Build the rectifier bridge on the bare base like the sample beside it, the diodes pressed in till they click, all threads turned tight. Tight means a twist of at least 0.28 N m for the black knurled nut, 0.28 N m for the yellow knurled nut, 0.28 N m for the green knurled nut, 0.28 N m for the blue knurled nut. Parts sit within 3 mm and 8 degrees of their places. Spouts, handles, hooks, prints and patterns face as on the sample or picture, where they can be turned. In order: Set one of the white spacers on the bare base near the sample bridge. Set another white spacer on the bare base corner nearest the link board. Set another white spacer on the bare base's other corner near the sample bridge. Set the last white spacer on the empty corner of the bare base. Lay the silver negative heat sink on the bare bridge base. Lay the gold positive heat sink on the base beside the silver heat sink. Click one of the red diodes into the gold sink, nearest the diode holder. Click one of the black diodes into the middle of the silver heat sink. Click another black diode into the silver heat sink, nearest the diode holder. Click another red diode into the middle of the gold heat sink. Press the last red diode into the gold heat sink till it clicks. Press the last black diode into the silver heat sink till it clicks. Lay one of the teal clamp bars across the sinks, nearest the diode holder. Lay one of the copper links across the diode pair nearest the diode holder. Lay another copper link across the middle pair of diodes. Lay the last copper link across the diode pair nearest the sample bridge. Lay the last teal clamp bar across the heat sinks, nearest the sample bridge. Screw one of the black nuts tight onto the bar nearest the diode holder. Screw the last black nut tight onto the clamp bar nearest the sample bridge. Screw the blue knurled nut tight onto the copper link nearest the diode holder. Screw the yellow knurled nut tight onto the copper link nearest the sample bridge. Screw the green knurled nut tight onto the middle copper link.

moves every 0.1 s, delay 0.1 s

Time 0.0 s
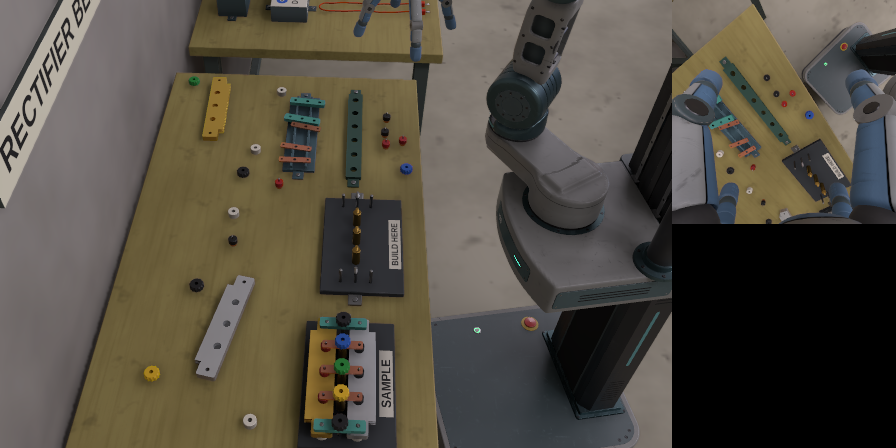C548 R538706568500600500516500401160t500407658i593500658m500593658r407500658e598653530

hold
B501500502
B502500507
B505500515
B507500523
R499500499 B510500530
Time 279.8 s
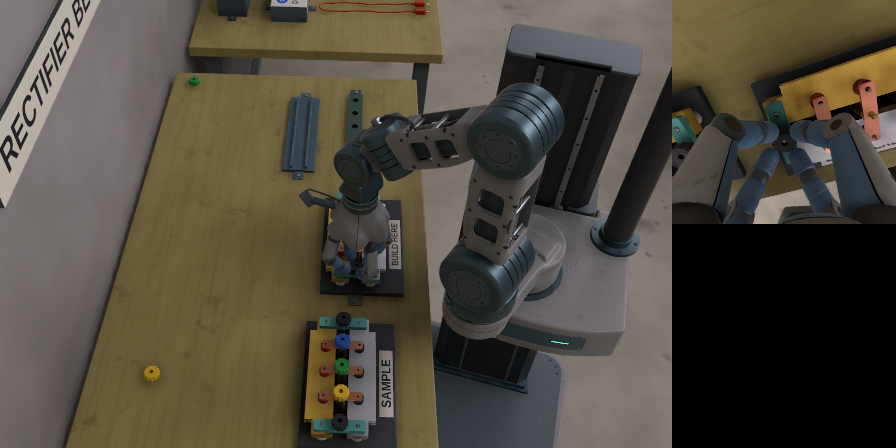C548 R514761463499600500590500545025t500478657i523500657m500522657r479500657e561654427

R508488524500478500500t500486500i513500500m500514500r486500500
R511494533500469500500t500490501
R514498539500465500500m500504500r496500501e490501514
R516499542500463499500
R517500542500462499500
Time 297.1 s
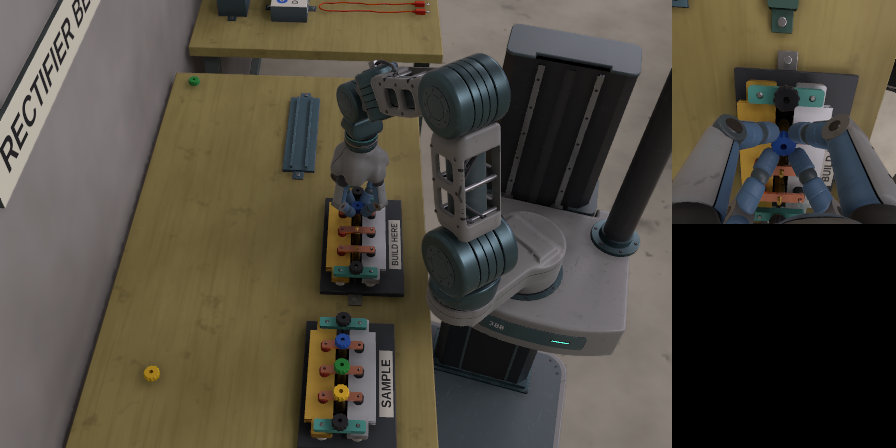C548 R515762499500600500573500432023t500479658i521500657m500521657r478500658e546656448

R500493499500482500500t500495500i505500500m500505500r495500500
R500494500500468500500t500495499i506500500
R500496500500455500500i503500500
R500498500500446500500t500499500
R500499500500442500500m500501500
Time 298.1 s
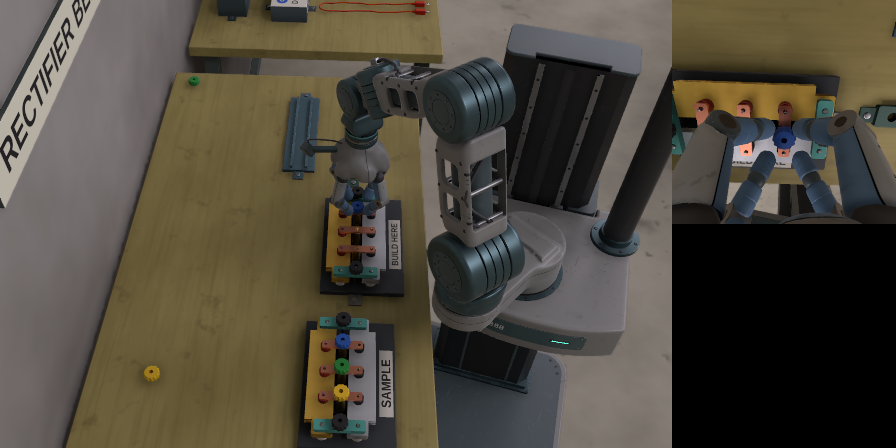C548 R515760498500600500553500585034t500473658i526500657m500526657r473500658e548657446

R500500500500441500500
R500500500500441500500
R500500500501441500500
R500500500501441500500
R500500500500441500500
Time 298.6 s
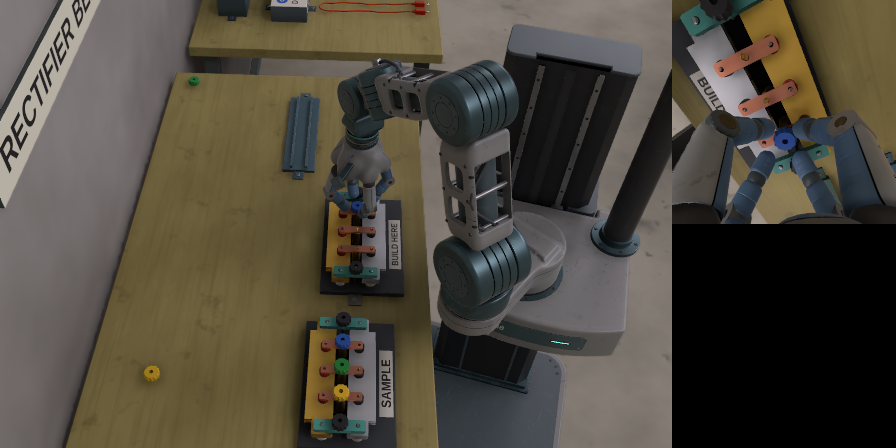C548 R515760499500600501448499585034t500473658i526500657m500526657r473500658e549657446

R500500500500441499500
R500500500500442499500
R500500500500442500500
R500500500500441500500
R500500500500441500500
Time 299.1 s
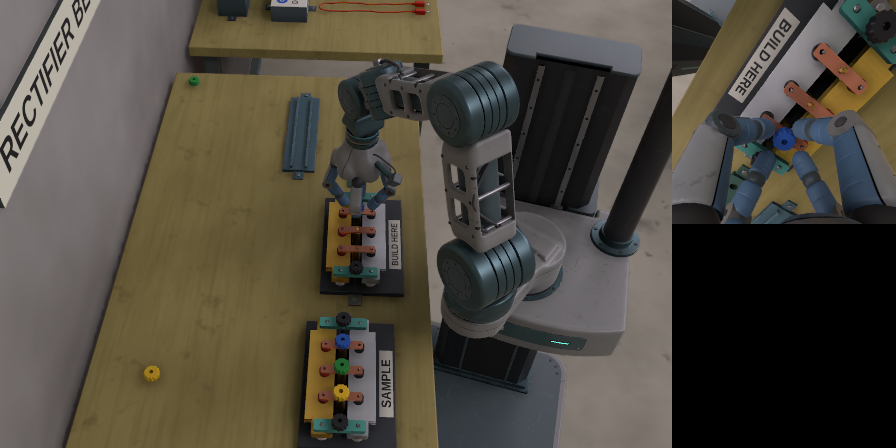C548 R515760499499600500400499493034t500473658i526500657m500526657r473500658e549658446

R500500500500442500500
R500502500500444500500
R500503500501449500500
R500504500501462500500
R500505500500475500500
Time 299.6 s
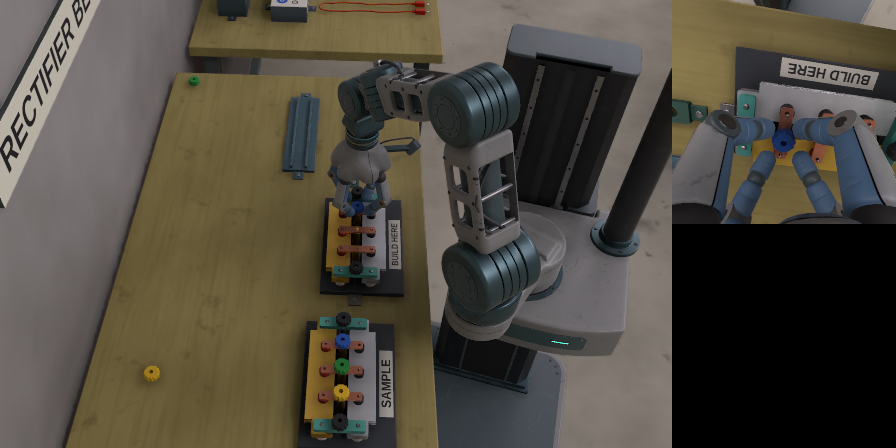C548 R515761499499600500448500415034t500473658i526500657m500526657r473500658e550659447

R500503500500487500500
hold
R500500499
hold
Rt500506500i495500500m500495500r506500500
R500501500
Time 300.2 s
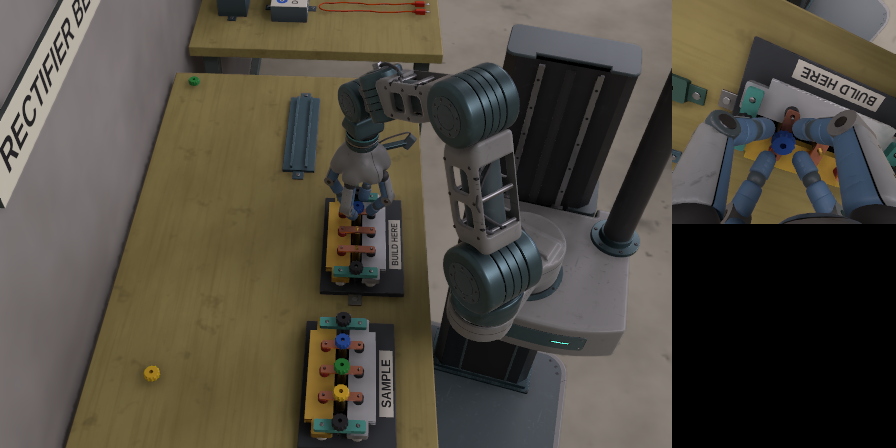C548 R515762499499600500458500409034t500474658i526500657m500526657r473500658e549659447

R500502500t500506499i495500500m500495500r506500499
Ri495500500m500495500
Rt500501500i495500500m500498500r501500500
Rt500503499i496500498m500496498r506500498
R499501500500502499500t500507497i491500495m500490495r512500495
R499501500500511500500t500511494i486500492m500485492r517500491
